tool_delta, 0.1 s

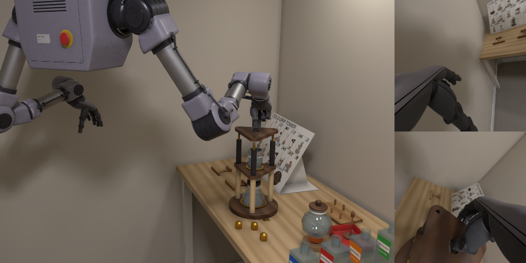R 224 387 1393, 1 100 0, 20 0 98, 38, tips 15 20 124, 23 73 125, 5 73 126, -12 43 56, -28 40 51. L -470 416 1558, 1 100 0, -47 0 -88, 96, tips 15 12 123, 26 -105 124, 5 -106 125, -16 -106 122, -40 -102 103. Base. Camera 706, 0 27 96, 100 1 0

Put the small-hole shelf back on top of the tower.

R500500504500500500485t502520496i499490498m500490497r500500500l500500500 L500500500500500500500 B500500500
